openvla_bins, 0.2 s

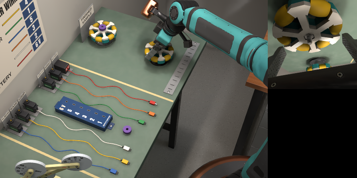R 80 -165 1536, -41 41 82, -40 72 -56, 110. Camera 1164, -2 -62 -78

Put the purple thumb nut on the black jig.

126 127 118 128 128 128 255
